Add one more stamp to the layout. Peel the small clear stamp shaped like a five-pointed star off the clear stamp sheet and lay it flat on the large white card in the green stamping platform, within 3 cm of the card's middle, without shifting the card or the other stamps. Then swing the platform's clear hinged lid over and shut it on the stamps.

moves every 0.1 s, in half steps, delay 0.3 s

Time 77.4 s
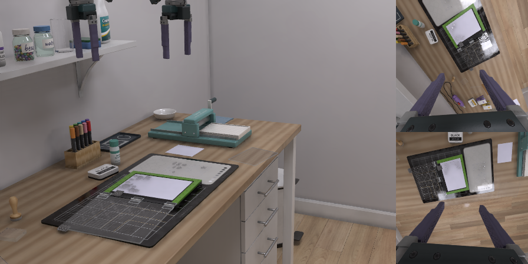C517 R485559625498600501565501576080e533489596 L424555599501600500566500425080e381499564

hold
R500502500 L500502500
R500508500e500508500 L500508500e500508500
R500518500e500518500 L500518500e500518500
R500526500e500528500 L500526498e500528500
R500534500e500534500 L500534500e500536500
R500542500e500540500 L500542500e500542500
R500550500e500546500 L500550500e500546500
R500556500e498550498 L500556500e500548498
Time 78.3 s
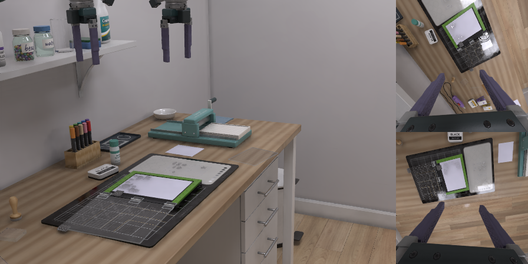C517 R485562625498600501565501576080e533493596 L424558599501600500566500425080e381502564

R500554500e498550498 L500554500e500548498
R500548500e500546498 L500548500e500546500
R500544500e500544500 L500544500e500544500
R500544500e500544500 L500542500e500544500
R500546500e500546500 L500546500e500546500
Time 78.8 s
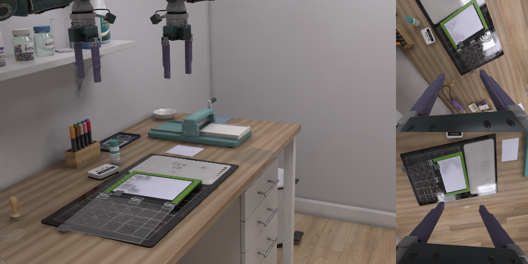C517 R485575625498600501565501576080e532504595 L424571599501600500566500425080e381513564

R500546500e500546500 L500548500e500546500
R500544500e500544500 L500546500e500546500
R500542500e500544500 L500542500e500544500
R500542500e500544500 L500540500e500544500
R500544500e500544500 L500544502e500544500
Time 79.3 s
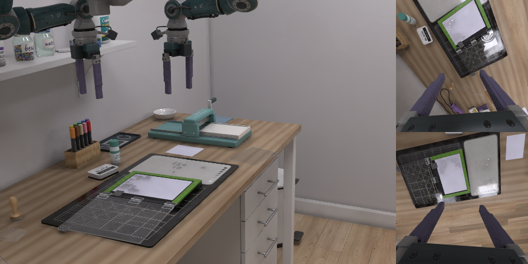C517 R485586625498600501565501576080e532515595 L424582599501600500566500425080e381525564

R500546500e500544500 L500546500e500544500
R500542500e500542500 L500542500e500544500
R500544500e500544500 L500544500e500544500
R500544500e500544500 L500544500e500544500
R500544500e500544500 L500544500e500544500
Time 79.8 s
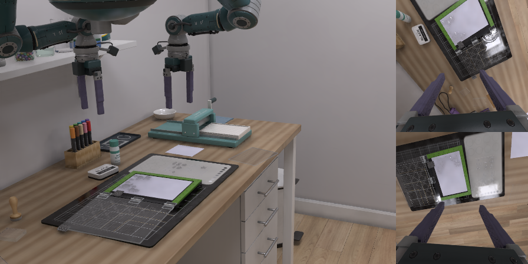C517 R485597625498600501565501576080e532526595 L424593599501600500566500425080e381536564

R500542500e500544500 L500542500e500544500
R500544500e500544500 L500544500e500544500
R500542500e500544500 L500542500e500544500
R500544500e500544500 L500542500e500544502
R500546500e500546500 L500544500e500544500
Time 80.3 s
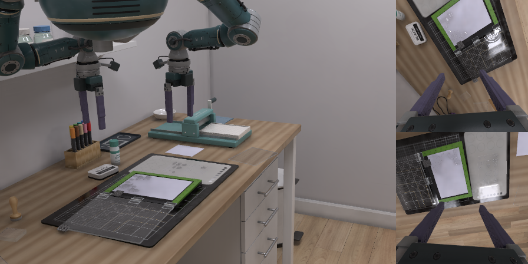C517 R485608625498600501565501576080e532537595 L424604599501600500566500425080e381547564

R500546500e500544500 L500546500e500544500
R500542500e500542500 L500544500e500544500
R500544500e500544500 L500544500e500544500
R500544500e500544500 L500544500e500544500
R500542500e500544500 L500542500e500544500
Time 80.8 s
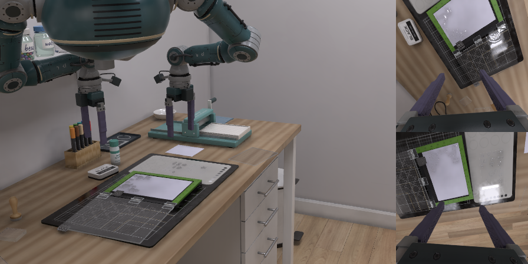C517 R485619625498600501565501576080e532549595 L424615599501600500566500425080e381558564

R500540500e502542502 L500540500e500544502
R500536500e502542502 L500536500e498544502
R500526500e502534502 L500528500e498536502
R500518500e502522500 L500518500e500524502
L500508500
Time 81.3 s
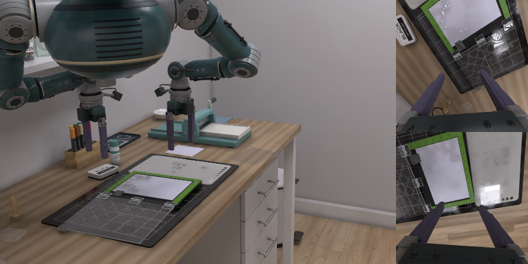C517 R485630625498600501565501576080e532559596 L424626599501600500566500425080e381569564

hold
L500502500
hold
hold
hold
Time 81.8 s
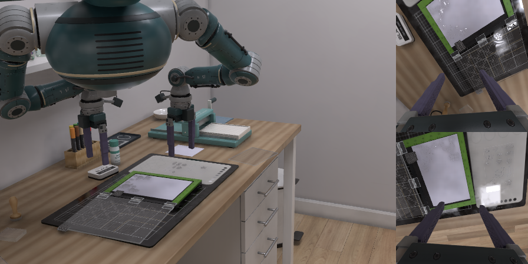C517 R485634625498600501565501576080e533564596 L424630599501600500566500425080e381574564

R506508518506506504496
R514516536514514508489
R522522554520522510500
R524522564524524512482
R526522574526526514500
R530520578526528514489
R528522578526528514500
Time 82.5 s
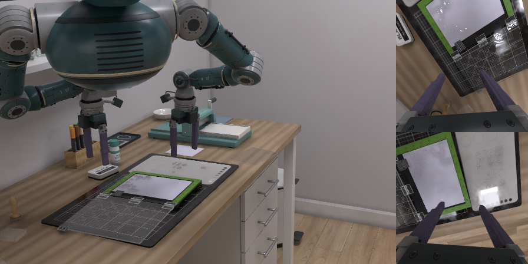C517 R487637631494599509571498570075e535564594 L424630599501600500566500425080e381574564

R528522576528528514493
R526524572528528516500
R526528566528528516493
R524534562528528514500
R520540554528526514495
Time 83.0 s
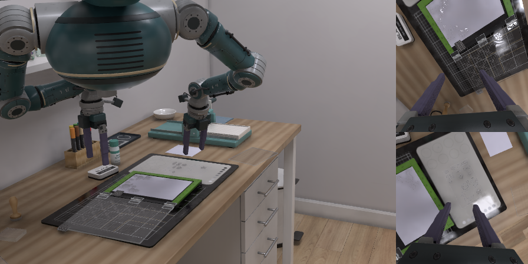C517 R494642650487594533586495551048e535565591 L424630599501600500566500425080e381574564

R516544544526526512500
R514544532522524512497
R508538520518518510500
R504530510512512506500
R500518504508508502500
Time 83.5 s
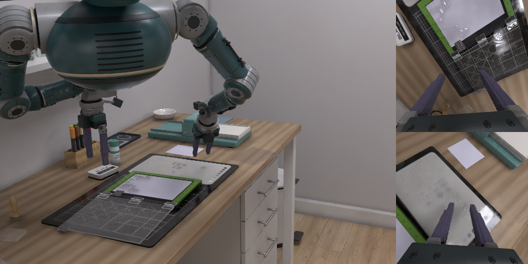C517 R500651665486582556596497528036e528573588 L424630599501600500566500425080e381574564

hold
hold
hold
hold
R498512502
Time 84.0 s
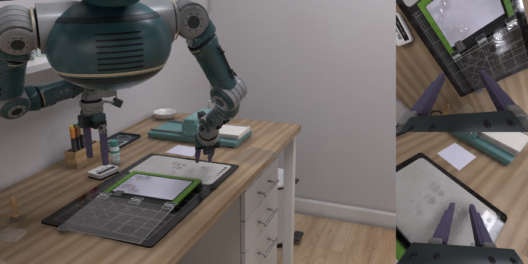C517 R501657667488575565598500518033e520578586 L424630599501600500566500425080e381574564

R498522506
R498524508
R500520506
R500516502e484504510
R500510500e488504504
Re494502502
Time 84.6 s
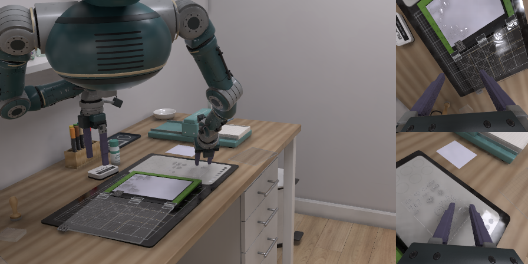C517 R500660668488575565598500518033e517579588 L424630599501600500566500425080e381574564

hold
hold
R500502500500500500497
hold
hold
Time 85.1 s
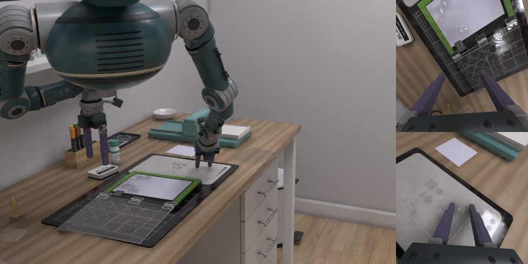C517 R501663669488575565598500518033e515579590 L424630599501600500566500425080e381574564

hold
R500500500498500500497
hold
R500500500500500500497
hold
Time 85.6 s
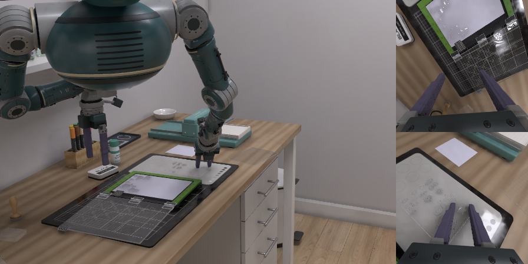C517 R500663669488575565598500518027e515579590 L424630599501600500566500425080e381574564

R500500498500500500497
hold
R500500500500500500497
hold
hold
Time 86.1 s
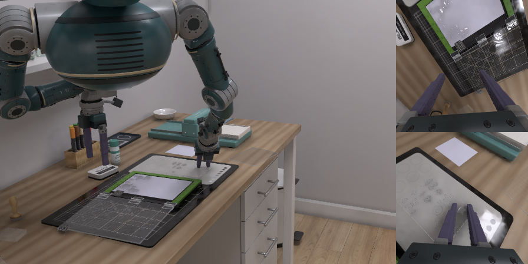C517 R500663669488576564598500518022e515579590 L424630599501600500566500425080e381574564

R500498500
R500494500
R500488500e506504484
R500482500e508506480
R500476500e512504480
R500472500
R500480500
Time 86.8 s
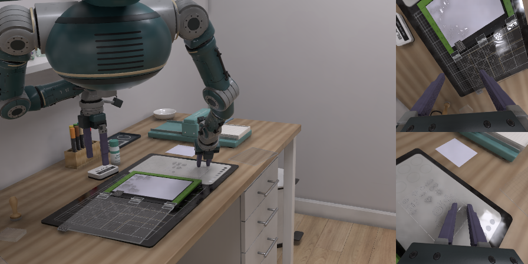C517 R500661669488576564598500518022e515579589 L424630599501600500566500425080e381574564

R500492500
hold
hold
hold
R484488482500488500500
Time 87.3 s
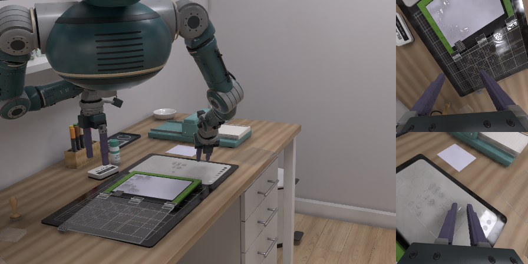C517 R500657669488576564598500518022e518580585 L424630599501600500566500425080e381574564

R464474460500478500500
R444468436498468500500
R430470424498462500500
R422478416498458500500
R420486414498458500500e524492468
R418492412498456500500e516494474
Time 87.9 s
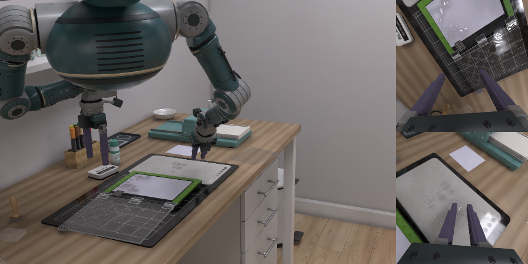C517 R494653662480576562595500530022e524579580 L424630599501600500566500425080e381574564

R418498412498456500500e510496480
R420508412498456500500e500500484
R422518414498458500500e492506490
R434526426498466500500
R448532444498474500500
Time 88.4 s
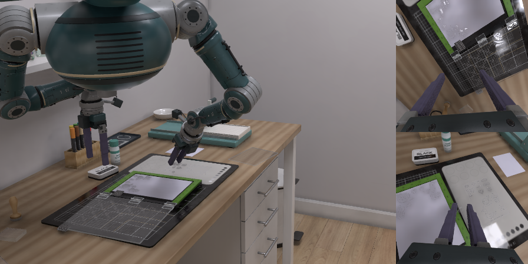C517 R475649641461577550578499562022e529577572 L424630599501600500566500425080e381574564

R468532466498486500500
R482530480e476514492
R492524490500498500500e480512490
R498518496500500500512
R500510500
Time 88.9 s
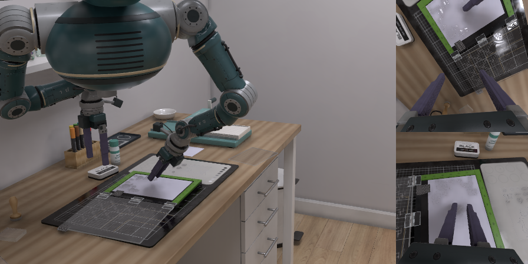C517 R460655624450578537560500580022e526579570 L424630599501600500566500425080e381574564

hold
hold
hold
hold
hold
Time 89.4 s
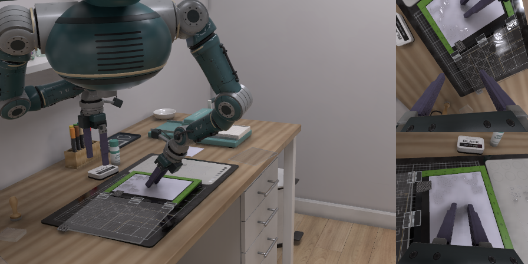C517 R459659623449578537559500581030e523581569 L424630599501600500566500425080e381574564

hold
R502490508496504508500 L514502502500504490500
R504482518490508518505 L528506506500508480500
R508472528486512526500 L540510508500512470500
R510470528482514528508 L544510508500514466500
R510470524482516526500 L540510504502514470500
R508474518484514522500 L534508502504512474500
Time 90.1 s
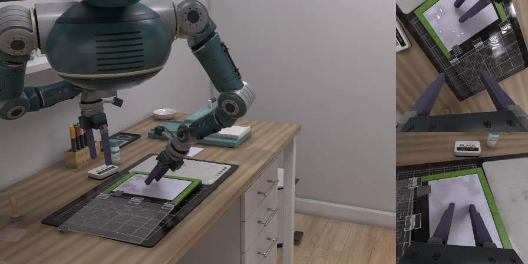C517 R460657625445575536562508578034e525580572 L428631600509600500563494423080e380574564

R504476512486512520504e520458562 L530506500504510476500
R508478512488514518500e516450574 L528506500502510476500
R514478514486516516500e510450566 L528508498504510476500
R512476506486516516504e508460546 L530508496504510474500
R510472500482518518500e512468524 L532510492506512472500
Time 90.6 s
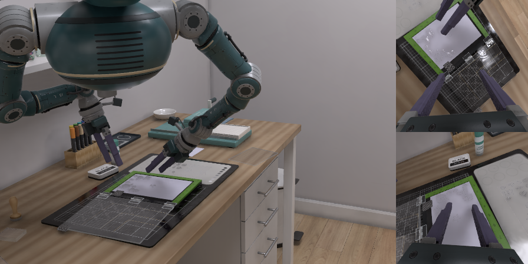C517 R462650630434568533567531568046e532571586 L437633601533594500551482416080e379575561

R514468498480524520504 L536510488508516468500
R516462494480526522500 L536512482512518466500
R514460488480530522504 L534512476514518466500
R514458484480530518500 L530514468516520468500
R514456476482532516505 L526516464516522470500
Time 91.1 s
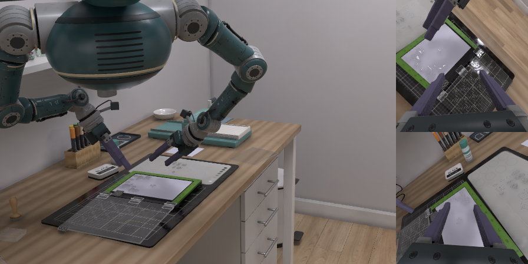C517 R466643632431562536571550550054e535561596 L445635599555584499536476410080e378577557

R514452468484534514500 L518518456520522472500
R514454460486538510504 L512520448522524474500
R512454454488538508500 L502522440524526480500
R512454448492538506505 L494526436526526484500
R512452440494540504500 L482528430528528490500
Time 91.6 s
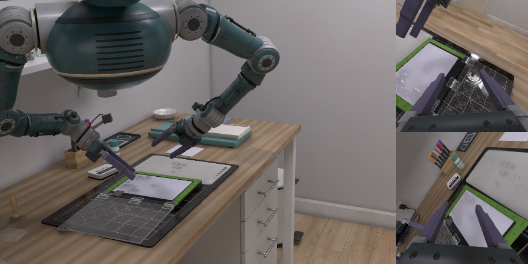C517 R469632626434559546572566520066e543555591 L452639590575567499513483402080e378580549

R512452434496542500504 L474532424528530494500
R510450432500542498500 L464536422526532500500
R508450430504540498503 L456540422526532506500
R504454432508538496500 L450538430524530510500
R504458438510536496500e466572438 L450536436520528512500
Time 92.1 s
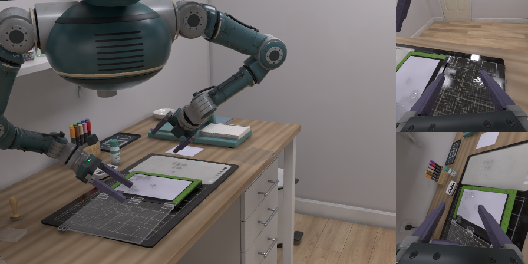C517 R473620612451561563573568490076e547552586 L448646573580559494489506401080e375581538

R502464450510530496500 L458530452514524512500
R502472462508522498500 L468524464510518510500
R500482478506514498500 L482514482506510506500
L490506492
hold
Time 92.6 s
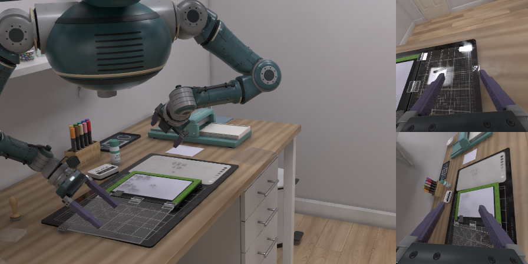C517 R475610597474558577570566473079e542565573 L437655557573568487465520409080e370579530

hold
L502500500
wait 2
L500508500
L502518500
L502524502
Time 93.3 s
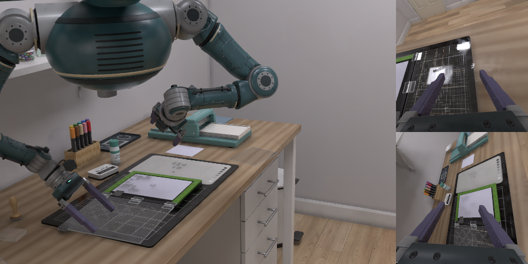C517 R475608595478557579569567471079e539569568 L435656556571569486462521410080e369578529

L502520506
L502514510
L504508512
L504506508
L502504506
